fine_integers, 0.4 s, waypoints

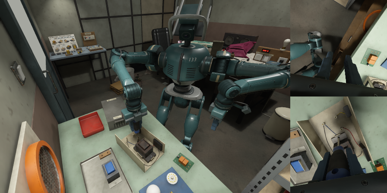R 538 -93 164, 0 1 -100, -84 54 1, 32. L 369 253 172, -1 0 -100, 97 -26 -1, 26. Base. Camera 925 177 662, -73 -40 -56, -46 89 -3
53775,-9313,16361,15028,-27580,-121,3203,36891,25265,17181,-24878,-19096,100,2571,0,0,0

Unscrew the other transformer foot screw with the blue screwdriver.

53835,-9423,16155,26168,-17571,-101,0,36909,25199,17187,-24942,-19113,52,2571,1,-3,1
